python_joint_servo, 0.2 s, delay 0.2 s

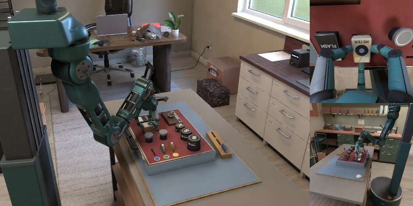R joints -45 16 110 16 -88 160, 355 323 101, 0 0 -100, -34 -94 0, 51, tips 0 -32 152, 30 17 152, -29 17 152. Torso joints 693. Base. Camera 220 -1000 885, 11 89 -45, 99 -13 -1
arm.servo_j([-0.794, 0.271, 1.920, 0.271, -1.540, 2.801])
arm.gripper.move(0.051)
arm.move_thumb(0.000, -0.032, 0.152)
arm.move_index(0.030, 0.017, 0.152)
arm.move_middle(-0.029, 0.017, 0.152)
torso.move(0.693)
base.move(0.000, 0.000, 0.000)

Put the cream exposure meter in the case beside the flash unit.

arm.servo_j([-0.794, 0.251, 1.887, 0.272, -1.486, 2.786])
arm.gripper.move(0.036)
arm.move_thumb(0.000, -0.021, 0.148)
arm.move_index(0.015, 0.010, 0.147)
arm.move_middle(-0.015, 0.013, 0.148)
base.move(0.000, 0.000, 0.001)
